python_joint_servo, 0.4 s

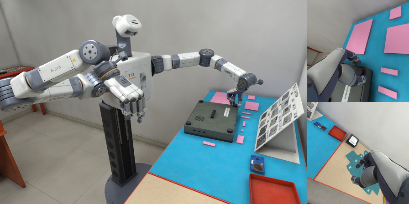R joints 149 78 -118 117 96 -79 29, 460 -339 337, 0 0 -100, 98 18 0, 15, tips 15 25 125, 15 68 125, 6 43 74, -10 41 66, -22 39 60. L joints 95 57 -111 77 84 -109 160, 494 502 69, 0 1 -100, 79 -61 0, 40, tips 20 -20 125, 24 -73 126, 6 -76 126, -10 -40 66, -21 -39 59. Torso joints 636. Base. Camera 867 -689 628, -61 67 -41, 75 66 -5
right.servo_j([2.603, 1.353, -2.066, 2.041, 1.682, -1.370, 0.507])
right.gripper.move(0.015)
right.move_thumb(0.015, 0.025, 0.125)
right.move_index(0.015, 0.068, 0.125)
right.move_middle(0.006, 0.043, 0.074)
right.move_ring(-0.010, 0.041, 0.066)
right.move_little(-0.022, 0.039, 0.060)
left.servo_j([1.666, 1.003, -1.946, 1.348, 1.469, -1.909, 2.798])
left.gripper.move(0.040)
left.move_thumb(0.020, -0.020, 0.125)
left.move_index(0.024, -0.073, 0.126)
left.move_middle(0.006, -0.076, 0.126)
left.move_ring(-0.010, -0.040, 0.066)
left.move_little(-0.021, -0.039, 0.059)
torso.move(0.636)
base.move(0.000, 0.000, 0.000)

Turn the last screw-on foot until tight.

right.servo_j([2.604, 1.353, -2.065, 2.043, 1.682, -1.371, 0.509])
right.move_thumb(0.015, 0.026, 0.125)
right.move_middle(0.006, 0.043, 0.075)
right.move_little(-0.021, 0.039, 0.060)
left.servo_j([1.667, 1.001, -1.938, 1.347, 1.478, -1.912, 2.799])
left.gripper.move(0.035)
left.move_thumb(0.015, -0.021, 0.124)
left.move_middle(0.006, -0.072, 0.125)
left.move_ring(-0.010, -0.040, 0.067)
left.move_little(-0.021, -0.039, 0.060)
